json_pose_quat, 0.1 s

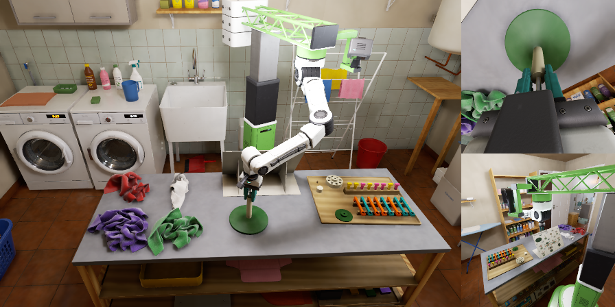R 610 -475 149, 0 0 -100, 76 65 0, 25. Base. Camera 1477 -1005 1074, -74 37 -56, 44 90 0
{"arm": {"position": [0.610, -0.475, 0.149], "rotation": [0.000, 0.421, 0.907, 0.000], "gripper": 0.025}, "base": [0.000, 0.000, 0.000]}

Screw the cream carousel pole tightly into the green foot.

{"arm": {"position": [0.610, -0.475, 0.148], "rotation": [0.000, 0.425, 0.905, 0.000], "gripper": 0.044}}
